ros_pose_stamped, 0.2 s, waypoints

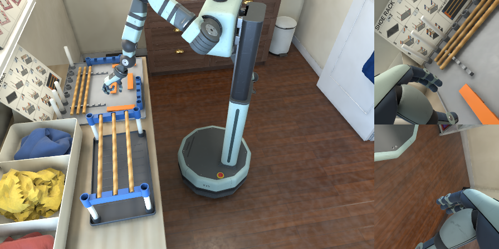R -96 -347 557, -15 -52 -84, 96 12 -25, 81, tips 13 -10 103, 18 89 104, 3 90 105, -11 90 102. L 489 302 960, -1 0 -100, -91 -41 1, 46, tips 12 -10 104, 20 -69 105, 6 -69 106, -8 -34 55. Base. Camera -133 1213 1854, 18 -65 -74, -96 -26 0
right_pose: {position: {x: -0.0964, y: -0.3473, z: 0.5572}, orientation: {x: 0.609, y: 0.741, z: -0.260, w: 0.111}}
right_gripper: {position: 0.0806}
right_thumb: {thumb_x: 0.0125, thumb_y: -0.0104, thumb_z: 0.1033}
right_index: {index_x: 0.0177, index_y: 0.0890, index_z: 0.1043}
right_middle: {middle_x: 0.0033, middle_y: 0.0896, middle_z: 0.1053}
right_ring: {ring_x: -0.0105, ring_y: 0.0899, ring_z: 0.1022}
left_pose: {position: {x: 0.4893, y: 0.3023, z: 0.9595}, orientation: {x: 0.838, y: -0.545, z: -0.005, w: 0.002}}
left_gripper: {position: 0.0463}
left_thumb: {thumb_x: 0.0122, thumb_y: -0.0099, thumb_z: 0.1042}
left_index: {index_x: 0.0198, index_y: -0.0688, index_z: 0.1054}
left_middle: {middle_x: 0.0057, middle_y: -0.0689, middle_z: 0.1056}
left_ring: {ring_x: -0.0081, ring_y: -0.0339, ring_z: 0.0555}
base: {forward: 0.0000, left: 0.0000, turn_left: 0.000}

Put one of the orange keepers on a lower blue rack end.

right_pose: {position: {x: -0.0972, y: -0.3464, z: 0.5577}, orientation: {x: 0.608, y: 0.742, z: -0.259, w: 0.109}}
left_pose: {position: {x: 0.5436, y: 0.2209, z: 0.9180}, orientation: {x: 0.850, y: -0.527, z: 0.002, w: 0.006}}
left_gripper: {position: 0.0461}
left_thumb: {thumb_x: 0.0123, thumb_y: -0.0098, thumb_z: 0.1042}
left_index: {index_x: 0.0197, index_y: -0.0689, index_z: 0.1059}
left_middle: {middle_x: 0.0057, middle_y: -0.0691, middle_z: 0.1056}
left_ring: {ring_x: -0.0081, ring_y: -0.0338, ring_z: 0.0556}
base: {forward: -0.0001, left: 0.0001, turn_left: 0.000}
